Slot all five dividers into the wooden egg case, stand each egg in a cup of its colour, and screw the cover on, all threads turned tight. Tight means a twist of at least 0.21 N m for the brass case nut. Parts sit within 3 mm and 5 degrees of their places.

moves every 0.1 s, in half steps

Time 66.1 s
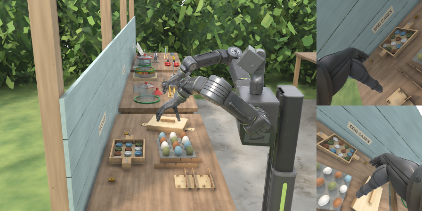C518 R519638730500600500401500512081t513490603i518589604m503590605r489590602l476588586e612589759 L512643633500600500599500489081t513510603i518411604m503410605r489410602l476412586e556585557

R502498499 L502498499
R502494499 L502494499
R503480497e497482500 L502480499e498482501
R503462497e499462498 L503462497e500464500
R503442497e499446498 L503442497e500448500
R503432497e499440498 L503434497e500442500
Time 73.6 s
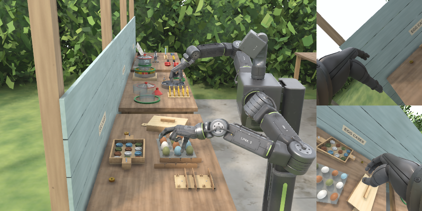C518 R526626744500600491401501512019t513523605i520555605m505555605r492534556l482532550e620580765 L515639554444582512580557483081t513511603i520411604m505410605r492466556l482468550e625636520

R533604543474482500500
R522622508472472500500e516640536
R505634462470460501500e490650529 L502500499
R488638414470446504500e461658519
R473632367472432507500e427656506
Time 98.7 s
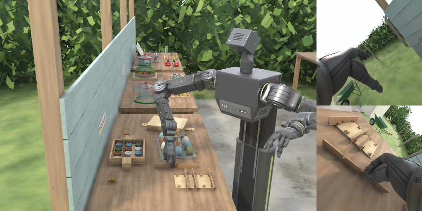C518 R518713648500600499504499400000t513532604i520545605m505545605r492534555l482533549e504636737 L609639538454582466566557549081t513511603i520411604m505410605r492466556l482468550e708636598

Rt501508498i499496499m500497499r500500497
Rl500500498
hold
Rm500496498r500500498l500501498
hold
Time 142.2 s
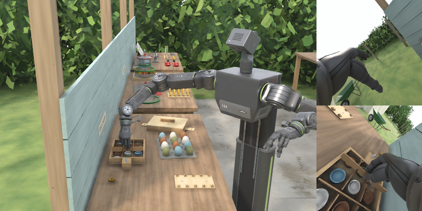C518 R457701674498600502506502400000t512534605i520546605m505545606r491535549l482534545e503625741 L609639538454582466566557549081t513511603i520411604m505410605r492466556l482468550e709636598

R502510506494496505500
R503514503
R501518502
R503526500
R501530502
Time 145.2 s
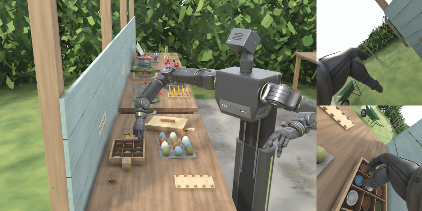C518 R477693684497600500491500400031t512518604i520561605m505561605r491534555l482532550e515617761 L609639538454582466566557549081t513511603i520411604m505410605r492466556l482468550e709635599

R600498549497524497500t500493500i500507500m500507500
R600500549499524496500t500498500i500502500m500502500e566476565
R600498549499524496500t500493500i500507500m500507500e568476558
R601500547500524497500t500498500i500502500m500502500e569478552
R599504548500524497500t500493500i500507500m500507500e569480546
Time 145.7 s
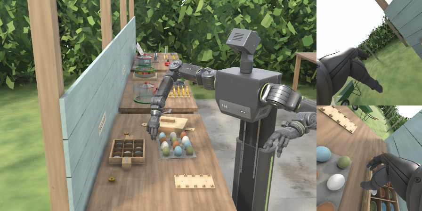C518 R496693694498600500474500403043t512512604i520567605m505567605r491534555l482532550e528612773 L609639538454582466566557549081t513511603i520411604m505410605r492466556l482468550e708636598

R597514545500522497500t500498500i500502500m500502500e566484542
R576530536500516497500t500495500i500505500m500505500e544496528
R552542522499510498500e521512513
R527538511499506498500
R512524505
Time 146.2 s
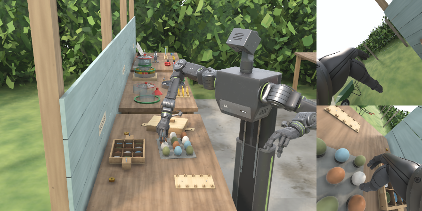C518 R508699700499600500465500406054t512506604i520573605m505573605r491534555l482532550e536612778 L609639538454582466566557549081t513511603i520411604m505410605r492466556l482468550e708635598

hold
hold
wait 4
R500502500
R498502501
hold
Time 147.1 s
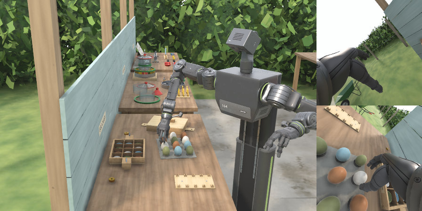C518 R509700700500600500465500406054t512506604i520573605m505573605r491534555l482532550e536612778 L609639538454582466566557549081t513511603i520411604m505410605r492466556l482468550e708636598

hold
hold
R500520500
R500540500t501504500i500497500m500497500
R500552500t501506500i500495500m500495500
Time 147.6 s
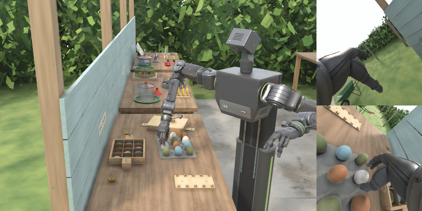C518 R508704700500600500465500406051t512508604i520571605m505571605r491534555l482532550e535613777 L609639538454582466566557549081t513511603i520411604m505410605r492466556l482468550e708636598

R500552500i500495500m500495500
R500536500t500505500i500495500m500495500e476510486
R500520500t500504500i500495500m500495500e483504488
Rt500504500i500495500m500495500e489498493
Rt500504500i500495500m500495500
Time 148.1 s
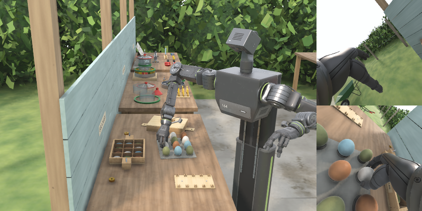C518 R508709700500600500465500406038t513513604i520564605m505564605r491534555l482532550e531616775 L609639538454582466566557549081t513511603i520411604m505410605r492466556l482468550e708635598

Rt500499500i499500500m500495500
Rt500504500i500498500m500499500
Rt501510499i499496500m500497499r500500498l500501498
Rt501516497i500493499m500495498l501500498
Ri499493499m500494498r500500497l501500498
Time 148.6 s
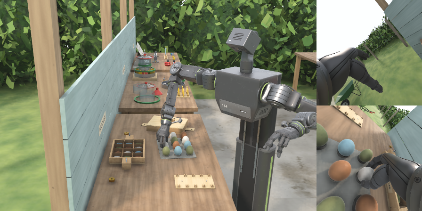C518 R508709700500600500465500406035t513515604i520563606m505563605r491534553l482533548e531616775 L609639538454582466566557549081t513511603i520411604m505410605r492466556l482468550e708635598

Rt501516497i499491498m500492498l501501498
R500496500r500500498l501500498
R500476500r500500498l500500498
R501452502r500500498l500500498
R501428502
R497412503r500501498l500501498e537454519
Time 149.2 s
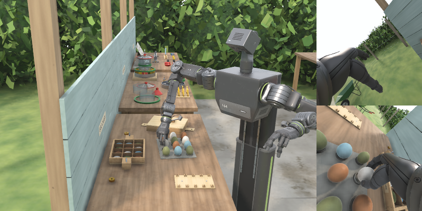C518 R508704700500600500465500406035t513515604i520563605m505562605r492533550l482533545e533613776 L609639538454582466566557549081t513511603i520411604m505410605r492466556l482468550e708635598

R482406507500502500500e537452516
R460410515500504500500e530450511
R429430524499508498500r500501499l500501499e515464503
R400454530499510498500
R379476532499514498500
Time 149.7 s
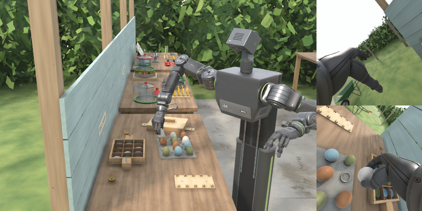C518 R499689703500600500462500408035t513515604i520563605m505562605r492535548l482535543e538604778 L609639538454582466566557549081t513511603i520411604m505410605r492466556l482468550e708636598

R366488530500516500500
R361494516500516500500r500501499
R359496502500518500500
R361498480500520500500
R368498459498522501500
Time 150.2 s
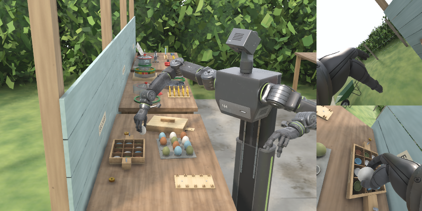C518 R472687706501600500452501412035t513515604i520563605m505562605r492536547l482535543e528609773 L609639538454582466566557549081t513511603i520411604m505410605r492466556l482468550e708636598

R378500434500522503500
R392500413500522503500
R408498395501520502500
R422498380501518502500
R437500373501518502500e433536403
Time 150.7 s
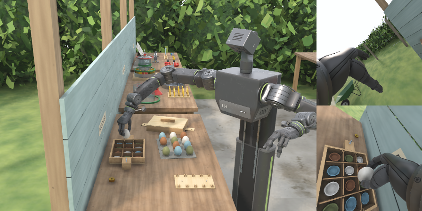C518 R453687692501600500441501419035t513515604i520563605m505562605r492536547l482535543e513618758 L609639538454582466566557549081t513511603i520411604m505410605r492466556l482468550e708636598

R450506370500516503500e436528397
R462524381500514503500e449532400
R471546399500512503500e458536405
R482560432e472536425
R490562459e482528447
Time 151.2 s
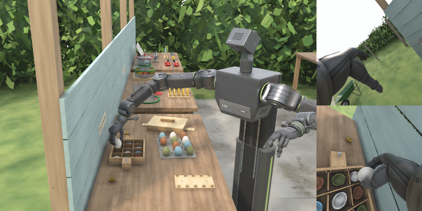C518 R443692669501600500434501425035t513515604i520563605m505562605r492536547l482535543e503625740 L609639538454582466566557549081t513511603i520411604m505410605r492466556l482468550e709635599

R496546483
hold
hold
hold
hold
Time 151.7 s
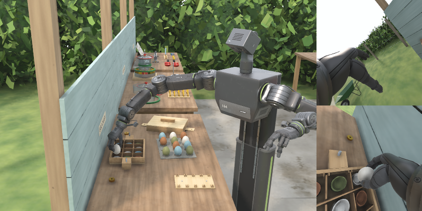C518 R442699666501600500433500426035t513515604i520563605m505562605r492536547l482535543e502627736 L609639538454582466566557549081t513511603i520411604m505410605r492466556l482468550e709636599

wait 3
R504496502
hold
hold
R503498500
hold
hold
R501510502
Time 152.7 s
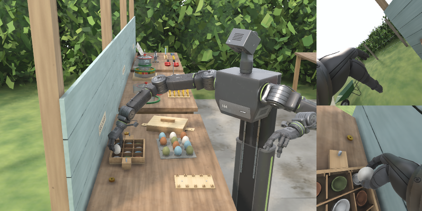C518 R442699666501600500433500426035t513515604i520563605m505562605r492536547l482535543e502627737 L609639538454582466566557549081t513511603i520411604m505410605r492466556l482468550e709636598

R500522503
R500532503501500502500
R500534503
R501530502
R503526500
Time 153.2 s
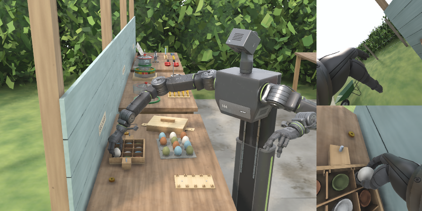C518 R442705666500600500433500426035t513515604i520563605m505562605r492536547l482535543e502629735 L609639538454582466566557549081t513511603i520411604m505410605r492466556l482468550e709636598

R503518500
hold
hold
R501500502
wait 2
R501498502t501512498i500494499m500494499
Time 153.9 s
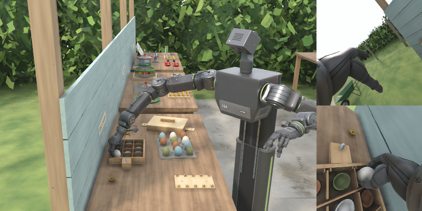C518 R442707666500600500433500426035t513515604i520563605m505562605r492536547l482535543e502631734 L609639538454582466566557549081t513511603i520411604m505410605r492466556l482468550e709636598

Rt500504500i500498500m500498500
R501496502t500499500i500501500m500501500
R501490502t500499500m500501500
R501472502t500498500i500502500m500502500
R503448500t500498500i500502500m500502500
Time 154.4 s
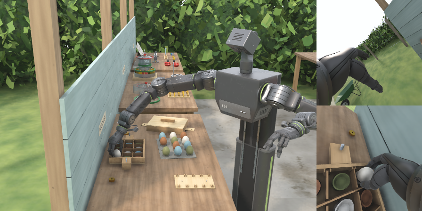C518 R442705666500600500433500426039t512513605i520565605m505564606r492536547l482535543e502630734 L609639538454582466566557549081t513511603i520411604m505410605r492466556l482468550e709636598

R513426500498492501500t500495500i500506500m500506500r500499501l500500501
R526416500498480501500t500494500i500506500m500507500r500499504l500499503
R540428498500468500500r500499503
R550446498500458500500t500499500i500501500m500502500r500499506l501499504
R557470497499454498500t500499500i500501500m500501500r500499504l500500503
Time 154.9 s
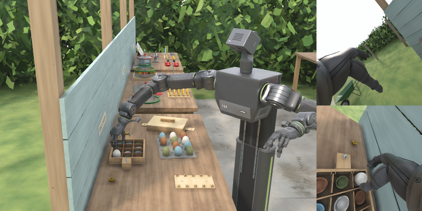C518 R447692666499600500444500417051t512507605i520571605m505571606r492534551l482534546e503625741 L609639538454582466566557549081t513511603i520411604m505410605r492466556l482468550e709636598

R559484496499450498500r500499504
R561494496499450498500r500500502l500500501
R563496498500450500500l501499502
R565498501500450500500
R567498502500450500500
